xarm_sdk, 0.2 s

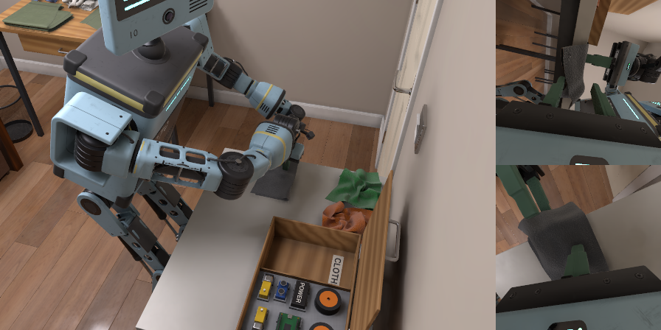R 423 187 16, 0 21 -98, 99 -17 -3, 0. L 387 277 0, 1 -100 0, 0 0 100, 50. Base. Camera 643 -932 1096, -22 69 -69, 96 29 -2
right.set_servo_cartesian([422.9, 187.2, 15.7, -178.0, -12.0, 80.0])
right.set_gripper_position(0)
left.set_servo_cartesian([386.7, 277.2, 0.4, 90.3, -0.1, 0.4])
left.set_gripper_position(385)
base.move(0.0, 0.0, 0.0)

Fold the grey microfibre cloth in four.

right.set_servo_cartesian([422.7, 187.2, 13.8, -177.9, -11.9, 80.0])
right.set_gripper_position(12)
left.set_servo_cartesian([387.1, 283.1, 0.5, 90.3, -0.2, 0.3])
left.set_gripper_position(336)
